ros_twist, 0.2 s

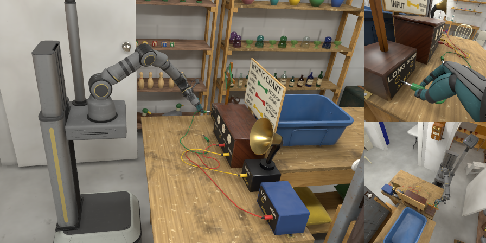R 597 87 51, 58 -1 -81, -2 -100 0, 3, tips 14 28 105, 13 49 105, 6 38 53. Base. Camera 171 -1448 847, 18 86 -48, 98 -17 6

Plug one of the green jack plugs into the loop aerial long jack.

twist: {linear: {x: 0.024, y: -0.003, z: 0.001}, angular: {x: 0.00, y: -0.01, z: -0.01}}
gripper: {position: 0.000}
thumb: {thumb_x: 0.000, thumb_y: 0.000, thumb_z: 0.000}
index: {index_x: 0.000, index_y: 0.000, index_z: 0.000}
middle: {middle_x: 0.000, middle_y: 0.000, middle_z: 0.000}
cmd_vel: {linear: {x: 0.000, y: 0.000}, angular: {z: 0.00}}
